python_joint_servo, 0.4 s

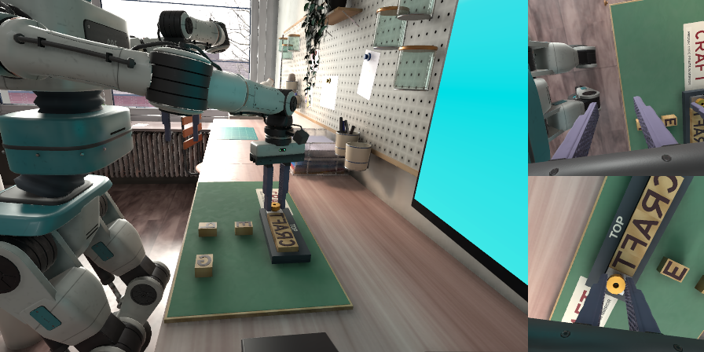R joints 81 9 -93 67 -96 82 -53, 526 -27 791, 0 0 -100, -93 -37 0, 28. L joints 105 21 -89 126 -75 87 19, 281 41 950, 0 0 -100, 100 9 0, 58. Torso joints 319. Base. Camera 458 -713 1104, 5 94 -32, 100 -4 4
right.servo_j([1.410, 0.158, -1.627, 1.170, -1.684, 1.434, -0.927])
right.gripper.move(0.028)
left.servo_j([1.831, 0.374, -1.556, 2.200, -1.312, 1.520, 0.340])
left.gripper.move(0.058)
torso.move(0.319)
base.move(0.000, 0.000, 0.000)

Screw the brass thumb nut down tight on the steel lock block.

right.servo_j([1.393, 0.153, -1.599, 1.158, -1.705, 1.453, -0.024])
right.gripper.move(0.021)
left.servo_j([1.830, 0.375, -1.556, 2.200, -1.313, 1.520, 0.339])
